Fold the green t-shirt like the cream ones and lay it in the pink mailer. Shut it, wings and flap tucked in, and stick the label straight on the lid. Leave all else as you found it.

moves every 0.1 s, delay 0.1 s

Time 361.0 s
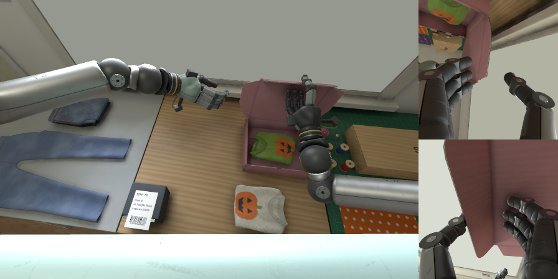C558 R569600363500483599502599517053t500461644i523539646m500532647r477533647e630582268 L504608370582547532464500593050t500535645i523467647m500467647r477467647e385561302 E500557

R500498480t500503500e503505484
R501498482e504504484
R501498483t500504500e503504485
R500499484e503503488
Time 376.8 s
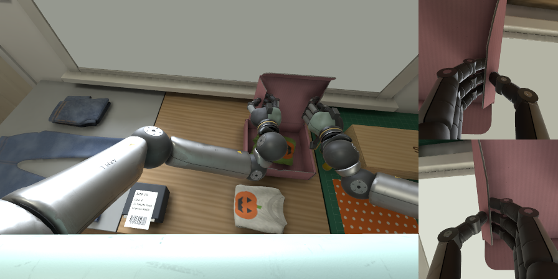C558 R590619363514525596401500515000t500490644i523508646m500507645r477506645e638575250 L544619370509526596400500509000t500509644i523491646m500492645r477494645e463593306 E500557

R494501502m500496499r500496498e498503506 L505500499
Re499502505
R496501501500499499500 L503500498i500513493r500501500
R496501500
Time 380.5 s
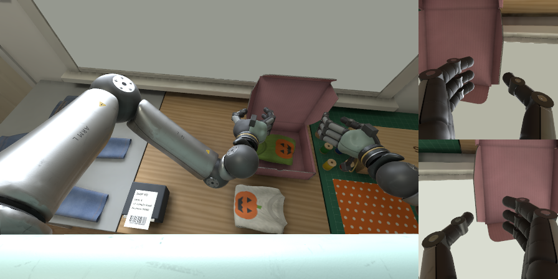C558 R595614341492534594400500491045t500467645i523530646m500531646r477530647e643537238 L534614350530534589405500532045t500533645i523469647m500470647r477470647e449568320 E500557

hold
hold
R498498499 L499498497
hold
hold
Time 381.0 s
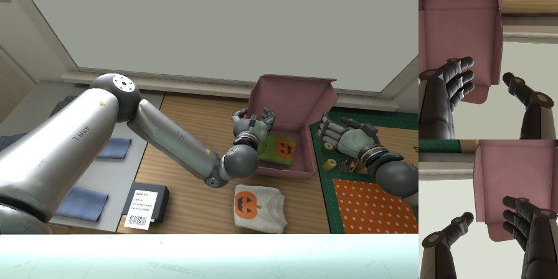C558 R595614341492534594400500491045t500467645i523530646m500531646r477530647e644538237 L534614350530534589405500532045t500533645i523469647m500470647r477470647e449567320 E500557

hold
R506499499501496501500t500503500i500497500m500497500r500497500 L494500499501504499500t500496500i500503500m500504500r500504500
R513499500502492501500t500504500i500495500m500495500r500495500 L488499501502508498500t500495500i500505500m500505500r500505500
R515499501502491500500t500504500i500496500 L483499502502509498500t500499500i500501500m500501500r500501500
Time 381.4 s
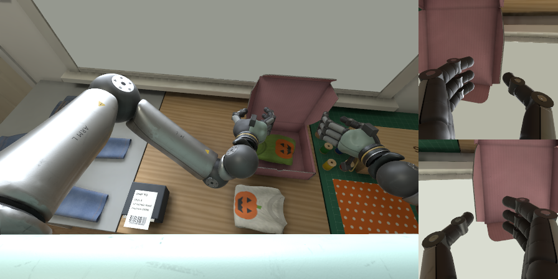C558 R596614341489533594401500489045t500468645i523530646m500530646r477530647e643536237 L533614350532534588406500534044t500532645i523470647m500470647r477470647e445570320 E500557

R514498502502490500500t500502500i500499500m500499500r500499500 L483499503503509498500t500495499i500503500m500503500r500503500e440526483
R516499502503489501500t500507499i500497500m500497500r500497500 L485499504503510498500t500498500i500501500m500501500r500501500
R518500503503489501500t500502500i500499500m500499500r500499500 L486499505503511498500t500497500m500502500r500502500
R517500504503488501500t500504500i500498500m500498500r500498500 L485500505503512498500t500493498i500504499m500504499r500504499
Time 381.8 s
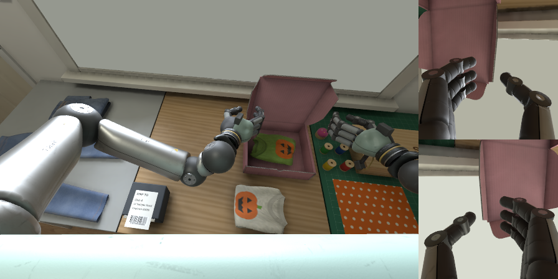C558 R603614343475530592403500474037t500472645i523526646m500526646r477526647e643532236 L528614352544530584411501546036t500528645i523473647m500474647r477474647e421583313 E500557

R515498506503487501500t500499500i500501500m500501500r500501500 L485500506503513498500t500499500i500501500m500501500r500501500
R514498507503487501500 L486500507503514498500t500501500m500499500r500499500e464482492
R513499508503486501500m500501500r500501500 L488500509503514497500t500503501e470480494
R510500510503486501500 L491500510503514497500m500499500e477481496
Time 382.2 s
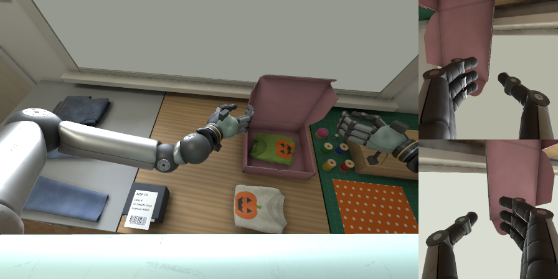C558 R609614345458525587410499456034t500473644i523525646m500525646r477525647e643534237 L522614355560525576422500562032t500525644i523475646m500476647r477476646e402579308 E500557

R507500511503486502500 L493500510503514497500
R505499513503485502500 L495500512502515497500
R503499514502485502500 L496500514502515497500
R502499516502486503500 L497500516502514497500
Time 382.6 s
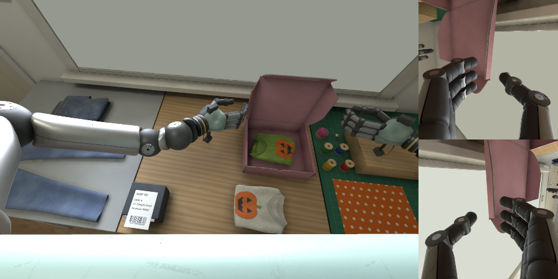C558 R613614350439520576422500437035t500473644i523526646m500526646r477526647e644544240 L520614359576519562436501577034t500527645i523475646m500475647r477474646e394572306 E500557

R502500516502486503500 L499500517501514497500
R503500517502486503500 L500499519501513497500
R502500517501487502500 L500499519501512497500
R501500516501488502500 L500500518501512497500
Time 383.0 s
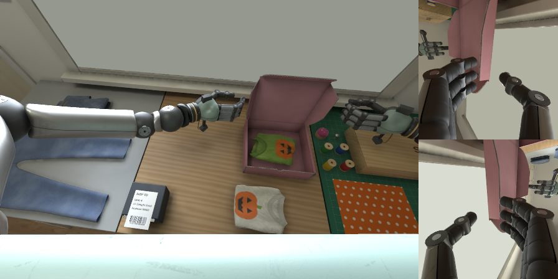C558 R614614357423515562437499422035t500473644i523526646m500526646r477526647e643558246 L519614367588515546453502588034t500527645i523475646m500475647r477474646e394569307 E500557

R501499515501489502500 L500499517501511497500e515498509
R500499514501490502500 L500499515501511497500
R499498513501491502500 L502499514501510498500
R493498513501494501500 L508500512
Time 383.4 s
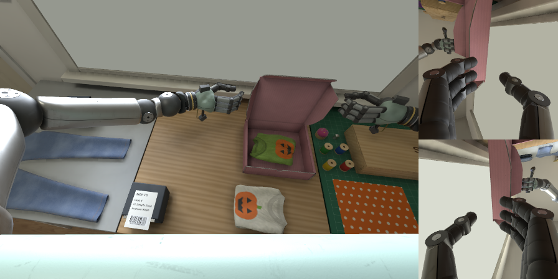C558 R615615364414511549450498413035t500473644i523526646m500526646r477526647e638567260 L520614373594511532468502595034t500527645i523475646m500475647r477474646e399569310 E500557

R487498513501497500500 L514499510500502499500
R486499507 L513498504
R489499501500500501500 L509498500501500499500
R490499499 L507499498
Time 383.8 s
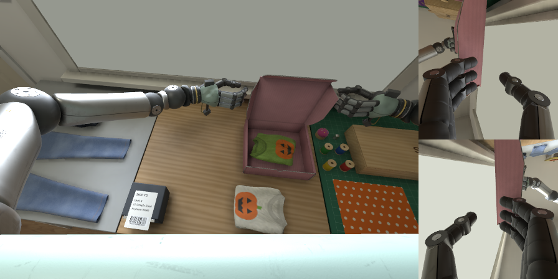C558 R611615369410509543457498410035t500473644i523526646m500526646r477526647e635569267 L525615378596509525475502597034t500527645i523475646m500475647r477474646e406570312 E500557

R491499499501500501500 L507499498501500499500
R492499500 L506499498500500498500
R493500500501500501500 L505500498500500498500
R494499499501500502500 L503499498501500498500
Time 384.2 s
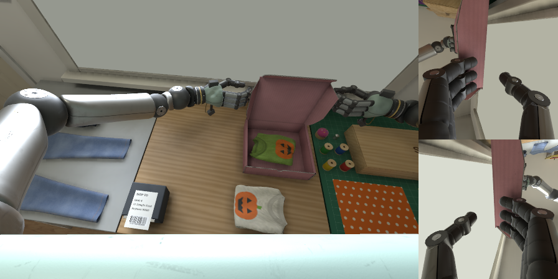C558 R607614370410507543457498410035t500473644i523526646m500526646r477526647e635570267 L528615378597507525475502597034t500527645i523475646m500475647r477474646e409572313 E500557

R496499497 L501499497501500498500
R496499496502499501500 L501499496501501498500
R495499495502498501500 L502499495502502498500
R493499494502497502500 L504499494502502498500
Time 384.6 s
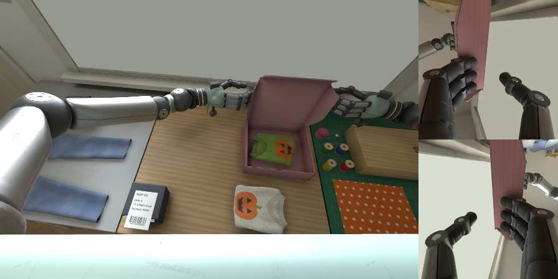C558 R606615369409505542458499409035t500473644i523526646m500526646r477526646e634572266 L529615377597504524476501597034t500527645i523475646m500475647r477475646e410574313 E500557

R493498494503497501500 L505499493502502498500
R492499494503497501500 L505499492502503498500
R491499494502497501500 L505499492502503499500
R490499495502497501500 L506499493502503499500
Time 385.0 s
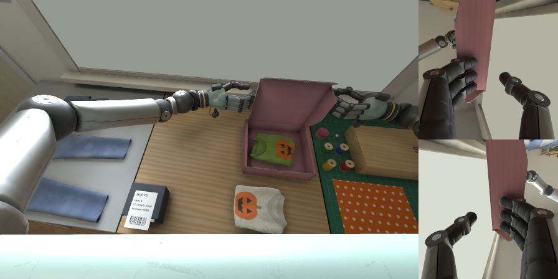C558 R603615367408501538462502408035t500473644i523526646m500526646r477525646e634573267 L531615375598501520480499598034t500527645i523475646m500475646r477475646e411576313 E500557

R491499496502497501500m500500501r500501501 L506499495502503499500r500499501
R493499497 L504499497
R496499499r500502501
hold
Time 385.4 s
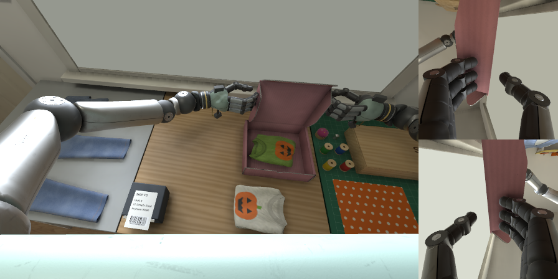C558 R601615366406499535465503406034t500473644i523525646m500525646r477524646e633574267 L534615373599500517483497599034t500527645i523475646m500475646r477476646e413577313 E500557

hold
R497499495502500499500r500503501 L500500495502504499500m500499501r500497501
R496500491503499499500t500501500i500499500r500502500 L501500492503507499500r500498501
R496500490505496499500 L501500490505507500500
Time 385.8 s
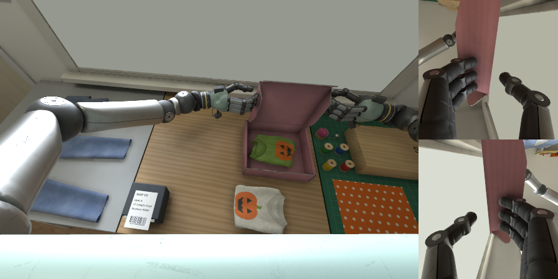C558 R601615365406499534466505406034t500473644i523526646m500524647r477524647e633574267 L534615372599498513487495599034t500527645i523475646m500475647r477476647e414577313 E500557

R496500490507495498500r500501500 L500500489507506500500t500499500i500501500
R495501489508494498500m500501500 L500501489509506500500
R495501488509493498500 L500501488509507500500m500500499r500499500
R495502487510492497500t500502500m500499500r500499500 L500502486510508500500m500500499
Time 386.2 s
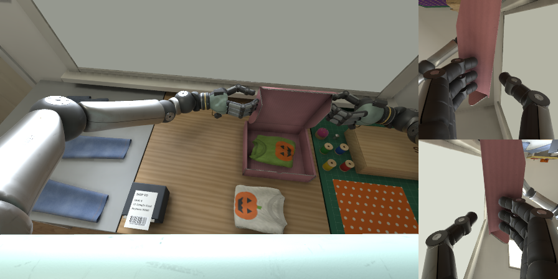C558 R600616360404498526474515405032t500473644i523525646m500524646r477524646e633574267 L534616368600498503497485599033t500526645i523475646m500475647r477475647e416577314 E500557

R495502486510492496500t500505499i500498500m500497500r500498500 L500502486511508500500r500501500
R495502486510492496500t500507498i500497499m500496499r500497499 L500503486511508501500m500501500
R495503486511492496500t500504499i500498500m500499500r500499500 L499504485511508501500t500499500i500500501
R495504485511492496500t500498501i500500501m500504501r500502501 L499504484512508501500t500497499m500500501
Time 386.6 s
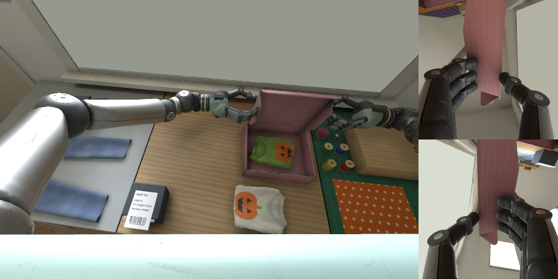C558 R598617355401499514486531406024t500478643i523523646m500520646r477521645e632573269 L534617362600499490509469595033t500526645i523477646m500476646r477476647e418576315 E500557

R495505486510492495500m500504501r500502501 L500505485512508502500t500494499i500502500m500501500r500503499
R495505487510493495500 L501505485511508502500
R494505487510493495500 L501506485510507502500i500503499m500502499
R494505488510493495500m500500501 L501507486510507503500t500495499r500502500
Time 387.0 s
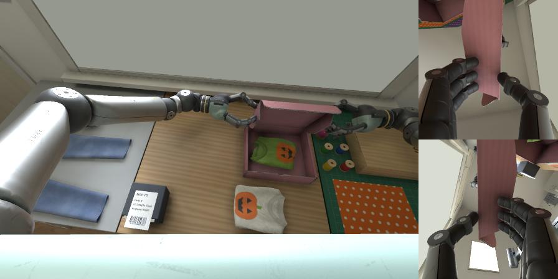C558 R597620349400505504499546411030t500476644i523523647m500523646r477523646e632572271 L534620356598504479520454587029t500523644i523477646m500476646r477478646e420574316 E500557

R495505489509494495500i500499500m500499500r500499500 L501506487510507503500m500502500
R496505490508495496500t500503500i500498500 L501506488509506502500i500502500
R496505491508495496500t500506499i500496499m500497499r500497500 L501507489509505502500
R495505492507495496500t500508498i500495499m500496499r500496499 L501507490508504503500t500498500
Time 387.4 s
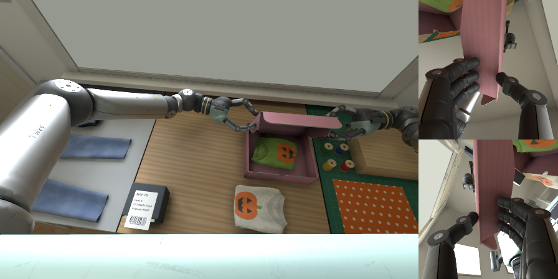C558 R596623344401512496510557418029t500476645i523523647m500523647r477522646e632570273 L534623351595511472529443577025t500521644i523479646m500478646r477480646e422570318 E500557

R495504493506496496500t500505498i500496499r500497499 L501506491507504503500t500499500
R496502495504498497500t500504499i500496499r500497499 L501504493504503502500t500501500
Rt500501500i500497500 Lt500502501m500499500
Rt500500501i500498500m500499500r500499500 Li500500501r500499500
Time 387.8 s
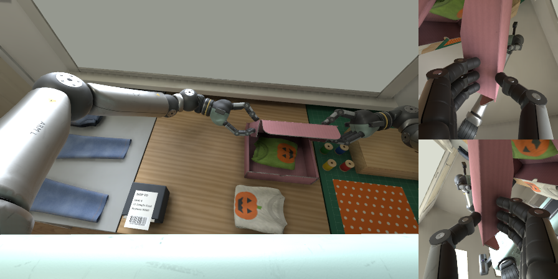C558 R595625342402517492517562423023t500480643i523521646m500521646r477521646e632568274 L534625349594517469535438570024t500520644i523479646m500478646r477480646e423566319 E500557

Rt500499501i500499500 Li500499500
R498499499t500498501m500500501r500500501
R497503497499498500500m500501500 L500503495t500501500i500499500e505500501
R496506494498496499500r500501500 L500506492499500501500e505500501
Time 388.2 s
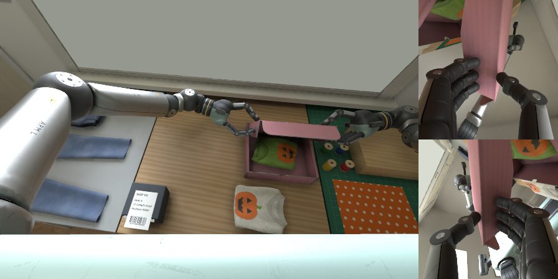C558 R595625341402517491518562423024t500479645i523521646m500521646r477520646e632568274 L534625348593517469535438570026t500522644i523479646m500478646r477479646e423566319 E500557

R496506494500496498500t500499500 L500507492501501502500e502501500
R496505494502497498500i500501500 L500505493504501502500
R496505494504498498500t500499500 L499505493506502502500
R496505494505498497500t500499500i500502500r500501500 L500506492507502502500t500500501r500499500
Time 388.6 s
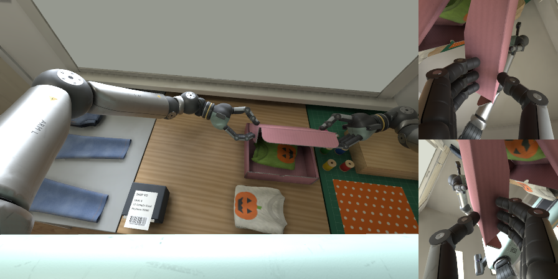C558 R594628339403520486523562425026t500477645i523520646m500521646r477521646e631569275 L534628346593520468537437568028t500523644i523479646m500478646r477479646e424565319 E500557

R496506493505498497500t500499500m500501500 L500506492508502501500t500501501i500499501e502497501
R496507493505498497500t500498500i500502500r500501500 L500507492508503501500r500498501e502497501
R496507493506498497500m500502500 L500507492509503502500t500501500i500498501e501496501
R496508493506498496500t500499500m500501501r500501501 L500507491509502502500i500498500e500496501
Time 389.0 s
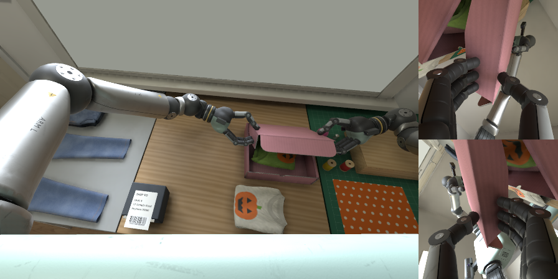C558 R594631336404525484529567431028t500476645i523522646m500522646r477523646e631567276 L534631343591526467541430558029t500524645i523479646m500478646r477478646e425562320 E500557

R496508493506498496500 L500508491509502502500e498498500
R496508493506498497500t500499500 L499509492509502502500i500498500m500499501e500500500
R497508494507498497500 L499508493509502501500e500499500
R497509494506498497500 L500509493509502501500e500499500
